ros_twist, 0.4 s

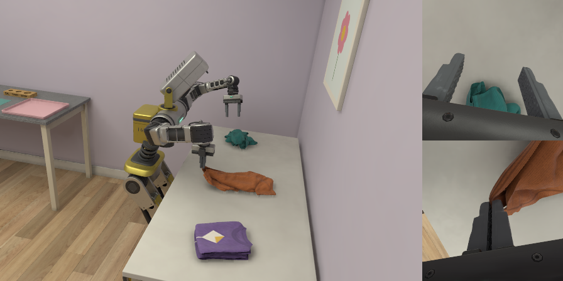R 261 -90 888, 2 1 -100, 100 -1 2, 2. L 351 343 1031, 15 -40 -90, -95 21 -25, 66. Base. Camera 514 -1608 1735, -13 90 -41, 98 18 8

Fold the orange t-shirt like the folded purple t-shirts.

right_twist: {linear: {x: 0.073, y: 0.039, z: 0.193}, angular: {x: 0.10, y: -0.18, z: 0.00}}
right_gripper: {position: 0.000}
left_twist: {linear: {x: 0.000, y: 0.000, z: 0.000}, angular: {x: 0.00, y: 0.00, z: 0.00}}
left_gripper: {position: 0.066}
cmd_vel: {linear: {x: 0.000, y: 0.000}, angular: {z: 0.000}}
